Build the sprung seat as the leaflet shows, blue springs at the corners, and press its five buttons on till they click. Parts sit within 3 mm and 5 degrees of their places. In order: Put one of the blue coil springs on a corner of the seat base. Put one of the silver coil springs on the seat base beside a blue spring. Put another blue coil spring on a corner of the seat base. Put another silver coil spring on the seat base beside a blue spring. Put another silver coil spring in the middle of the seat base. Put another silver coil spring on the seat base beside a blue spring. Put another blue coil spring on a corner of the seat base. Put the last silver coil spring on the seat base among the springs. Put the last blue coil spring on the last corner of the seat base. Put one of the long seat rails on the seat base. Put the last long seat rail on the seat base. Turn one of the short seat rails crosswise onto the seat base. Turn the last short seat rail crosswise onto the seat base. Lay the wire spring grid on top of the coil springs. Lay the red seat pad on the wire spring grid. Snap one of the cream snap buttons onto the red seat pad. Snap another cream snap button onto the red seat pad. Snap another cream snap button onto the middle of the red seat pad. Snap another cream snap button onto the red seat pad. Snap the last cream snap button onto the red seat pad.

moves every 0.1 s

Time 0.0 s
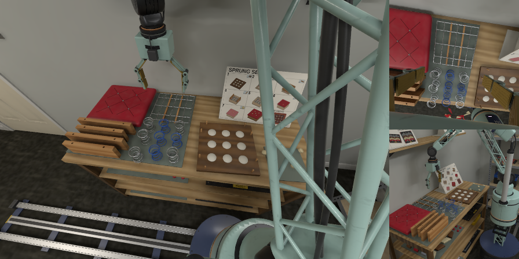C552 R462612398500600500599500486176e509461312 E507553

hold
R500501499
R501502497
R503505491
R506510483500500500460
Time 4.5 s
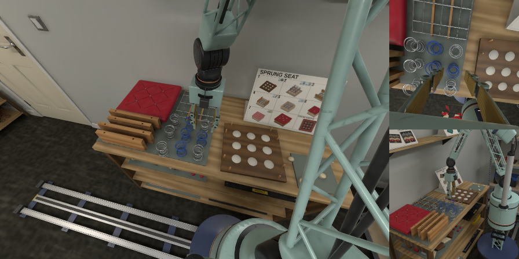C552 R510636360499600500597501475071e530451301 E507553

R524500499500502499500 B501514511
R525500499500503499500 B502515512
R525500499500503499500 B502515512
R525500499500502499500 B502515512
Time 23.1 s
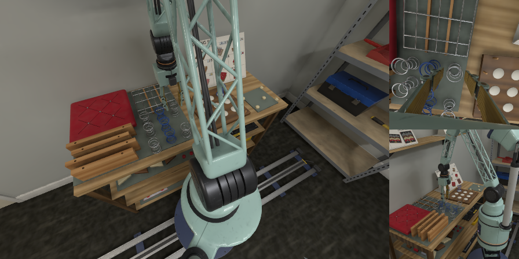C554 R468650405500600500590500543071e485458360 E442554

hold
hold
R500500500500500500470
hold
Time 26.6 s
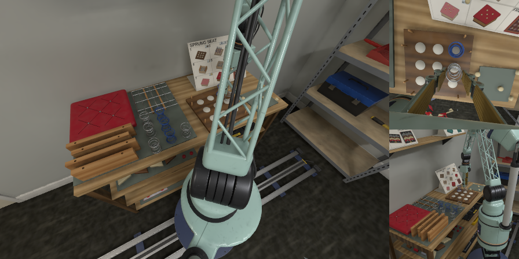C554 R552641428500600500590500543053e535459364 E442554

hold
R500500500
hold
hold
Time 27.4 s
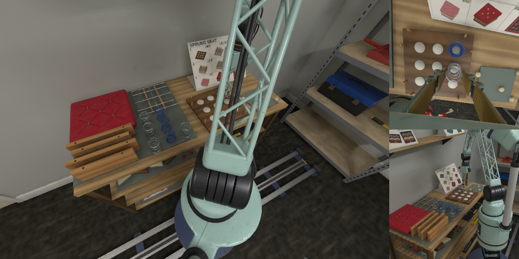C554 R552643428500600500590500543053e535459365 E442554

R500511500
R500511501
R500508500
R500504500500500500510
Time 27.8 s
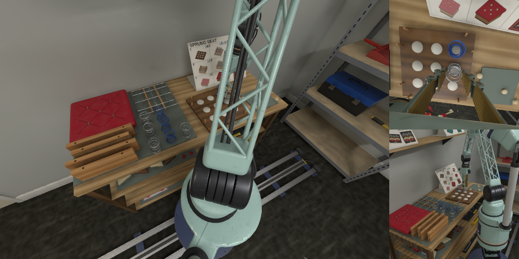C554 R552647427500600500590500543053e536462368 E442554

hold
hold
hold
hold
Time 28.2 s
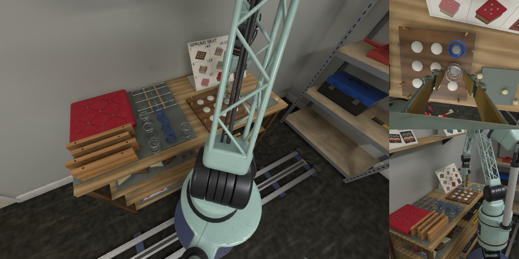C554 R552647428500600500590500543063e536462368 E442554

hold
R500497500
R499493500
R496485498
R491479495500500500509
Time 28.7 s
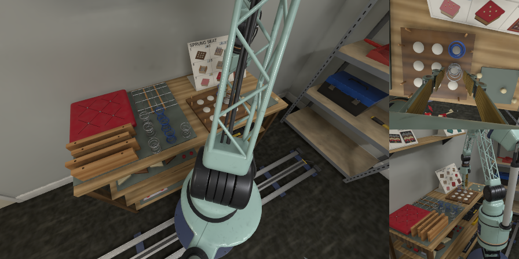C554 R551644427500600500590500543063e535460366 E442554

R479480488
R468485482
R458493476
R454497474
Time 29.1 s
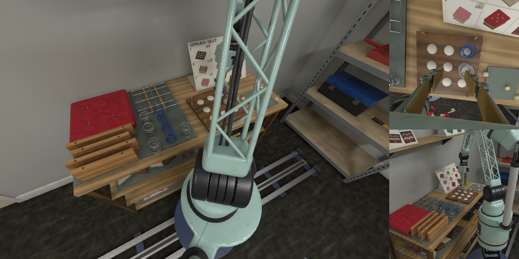C554 R538637420501600501590499543072e527454357 E442554

R451500473
R451501472
R451501472
R451500472
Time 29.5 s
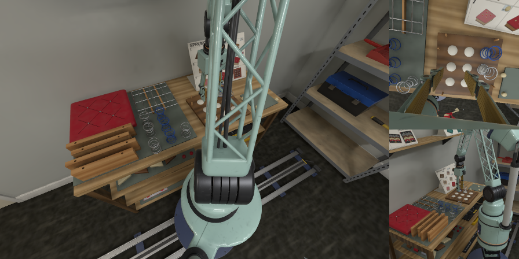C554 R520638410502600501590498543072e515450350 E442554

R451500472
R450501472
R451501472
R451501472
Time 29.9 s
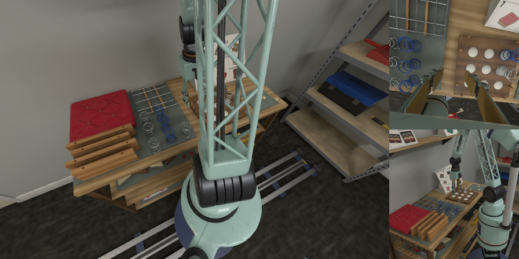C554 R496638397503600501590497543072e503448343 E442554

R451500472
R450501472
R450500472
R452501473
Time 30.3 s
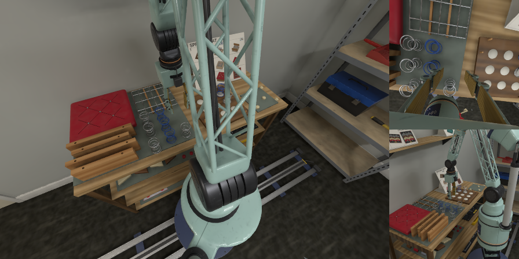C554 R475638386503600502590497543072e492447337 E442554

R456503474
R461505477
R472507484
R484508491
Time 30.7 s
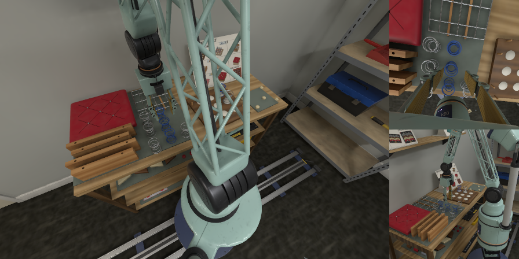C554 R459639377503600502590497543072e483447334 E442554

R493507496
R497504499
R500502500
hold
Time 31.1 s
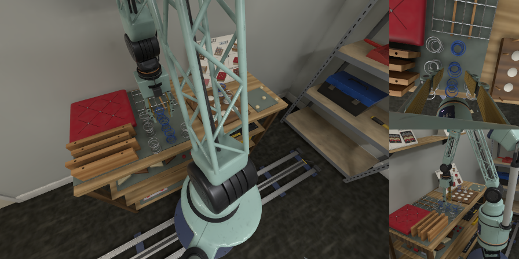C554 R457641376501600500590499543072e481448336 E442554

hold
hold
R500502500
R500504500
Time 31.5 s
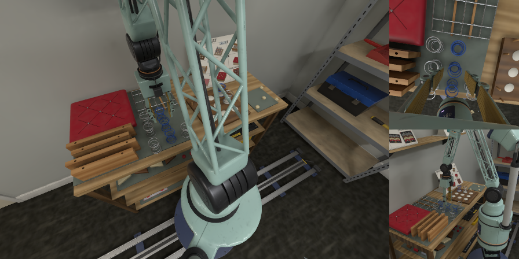C554 R457642376500600500590500543072e481448337 E442554

R501509501
R501514501
R500517501
R500516500
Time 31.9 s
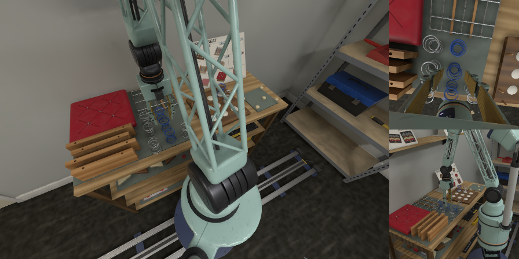C554 R457647376500600500590500543072e478451342 E442554

R501511500
R501506500
hold
hold
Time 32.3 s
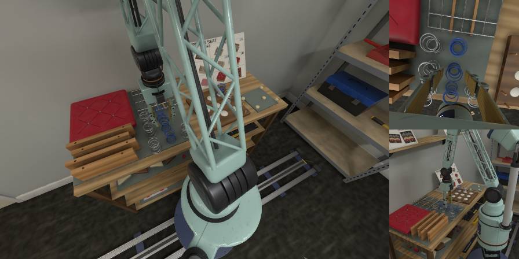C554 R457650376500600500590500543072e476453346 E442554

hold
R499500500500500500470
hold
R500500500
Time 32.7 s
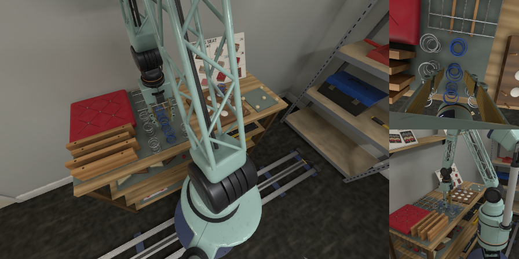C554 R457650376500600500590500543068e476453346 E442554

hold
hold
hold
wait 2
R500496500
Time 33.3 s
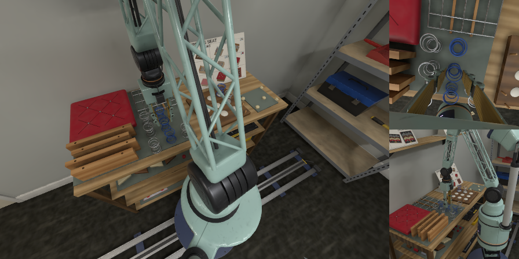C554 R457650376500600500590500543054e476453346 E442554

R501492501
R508484502
R516479506
R530480510
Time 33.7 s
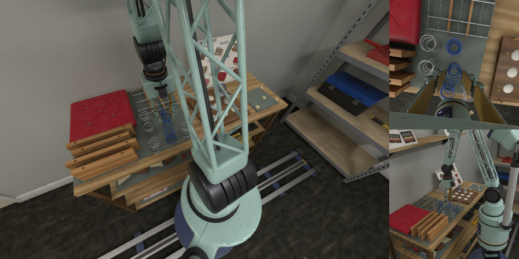C554 R462643378499600500590501543054e482450340 E442554

R542487515
R549493517
R552495517
R552496517
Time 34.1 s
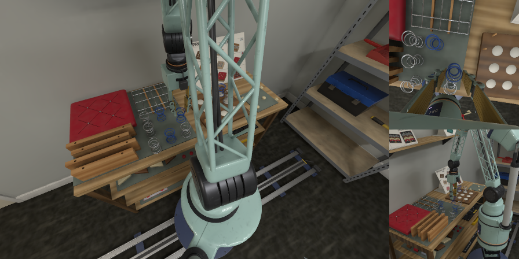C554 R483640385496600499590504543054e497447340 E442554

R552496517
R552497517
R553497517
R553496517
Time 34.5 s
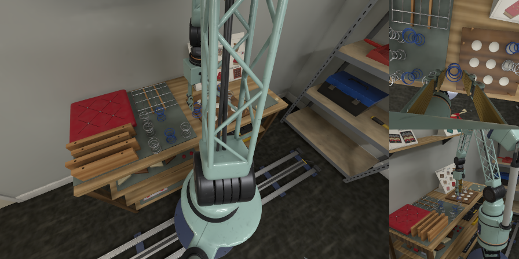C554 R505638392497600499590503543054e509447341 E442554

R554496518
R554496518
R555496518
R555496518
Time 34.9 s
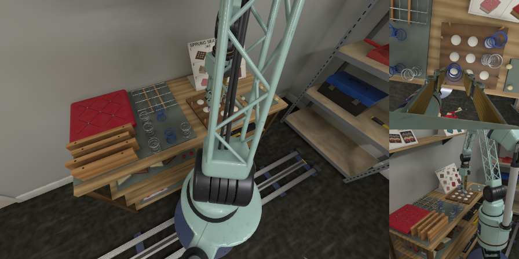C554 R528636400497600500590503543054e521448343 E442554

R555496519
R555496519
R554497518
R548501516
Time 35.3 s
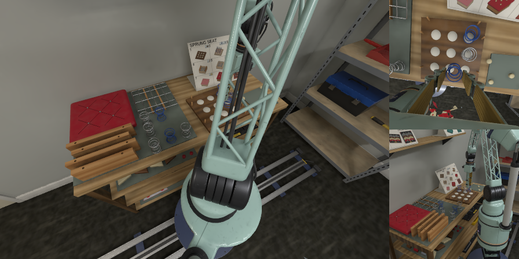C554 R551634407497600500590503543054e533450346 E442554

R541506513
R528512509
R514518505
R504516502
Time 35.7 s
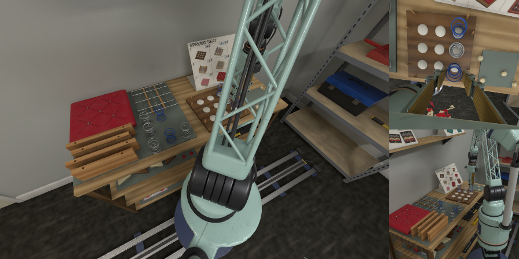C554 R561639410499600499590501543054e540454352 E442554

R501511501
hold
hold
hold
R500502500
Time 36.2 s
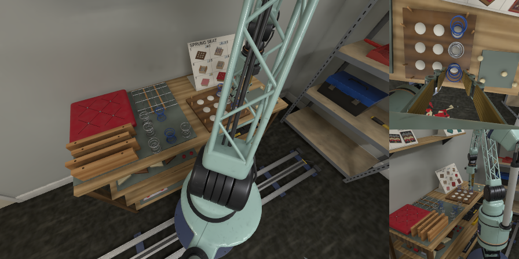C554 R561641410500600500590500543054e540455354 E442554

R500503500
R500506500
R500509500
R500512500
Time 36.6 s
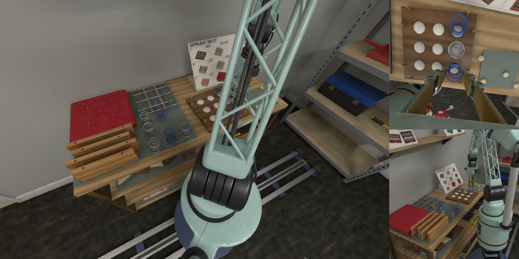C554 R561643411500600500590500543054e541456357 E442554

R500511500
R500507500
R500504500501500500510
R500501500500500500508
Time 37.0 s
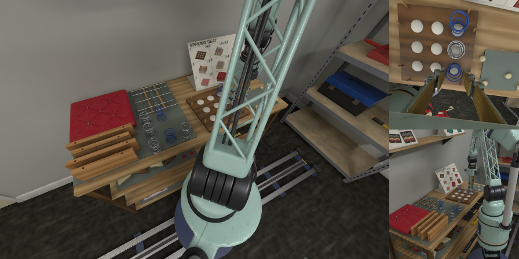C554 R561647410500600500590500543054e542458360 E442554

R500500500500500500500
hold
hold
hold
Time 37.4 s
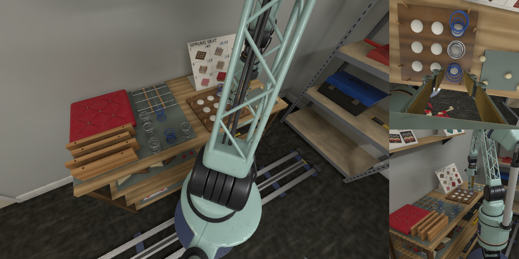C554 R561647411500600500590500543063e542458360 E442554

R500497500
R499493499
R495484497
R489478494499500500509
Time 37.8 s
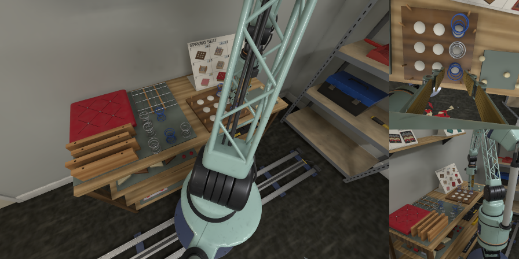C554 R559643410500600500590500543063e541456356 E442554

R478479487498500499500
R467487481497500498500
R457494475496500498500
R453498472495500499500
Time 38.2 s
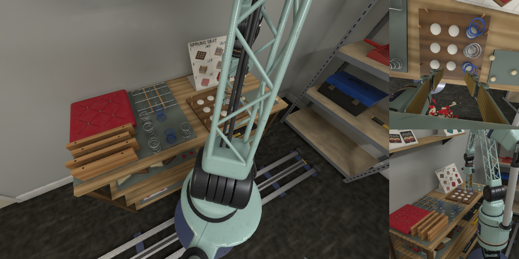C554 R544637401504600496590498543072e530450348 E442554

R451500470494500499500
R451501470494500500500
R450501471495500500500
R451501471495500500500
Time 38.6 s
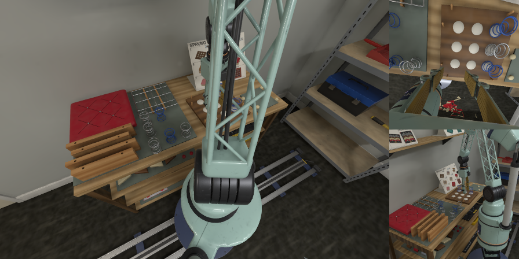C554 R523638389508599491590497543072e517448345 E442554

R450501470494500501500
R451501470494500501500
R452501472494500501500
R453501471494500502500
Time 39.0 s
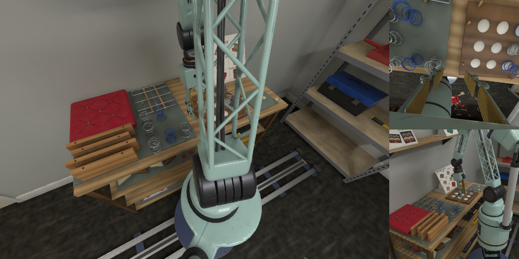C554 R505638378511598485590496543072e504447342 E442554

R455502473494500502500
R459504476495501502500
R469507482495501502500
R482509489
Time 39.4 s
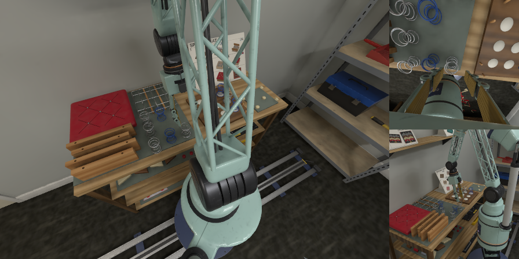C554 R487640368513597480590497543072e493448342 E442554

R491507495
R497505498
hold
hold
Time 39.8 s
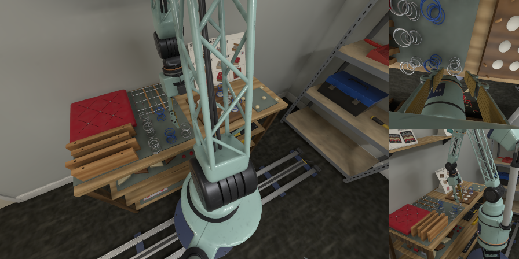C554 R486642367511597478590499543072e491450344 E442554

hold
hold
R500502500
R500504499
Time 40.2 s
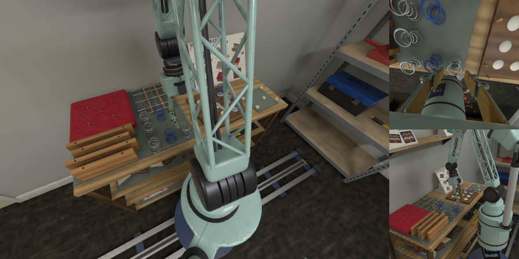C554 R486642367510597478590500543072e492450345 E442554

R501509499
R501514499
R500517500
R500516500
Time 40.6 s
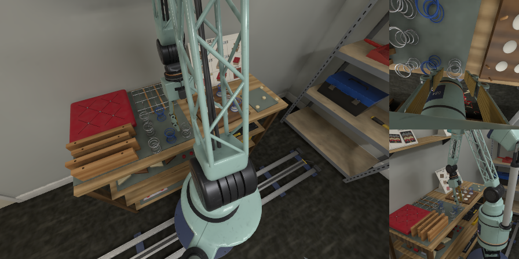C554 R486648367510597478590500543072e490453351 E442554

R500511500
R500506501
hold
hold
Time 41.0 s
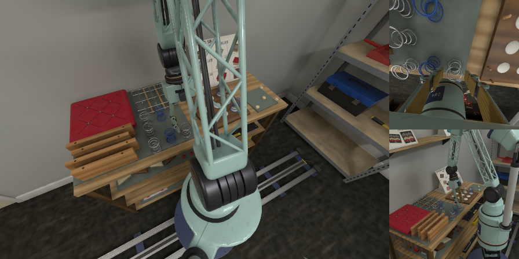C554 R486650367510597478590500543072e488455355 E442554

hold
R500500500500500500470
hold
hold
hold
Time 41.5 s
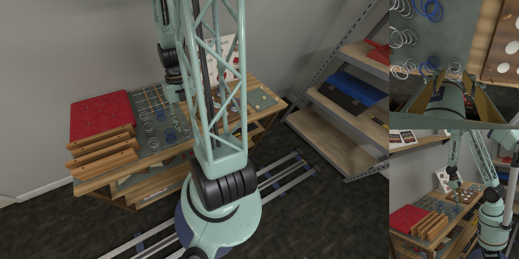C554 R486650367510597478590500543058e488455355 E442554

hold
hold
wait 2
R500498500
R500494501
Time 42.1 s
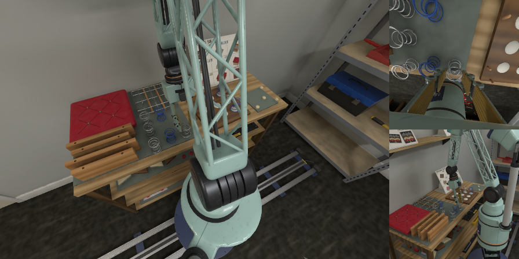C554 R486650367510597478590500543052e488455354 E442554

R503487505
R507482512
R513482524
R519487535
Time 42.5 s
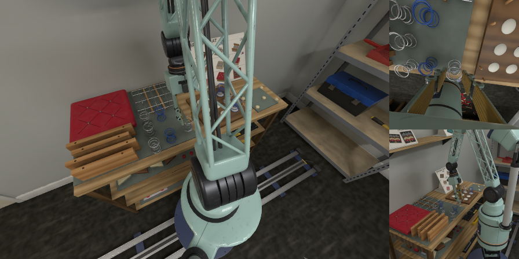C554 R490643374509597478590501543052e494451349 E442554

R523491543
R525494547
R526496548
R527497548
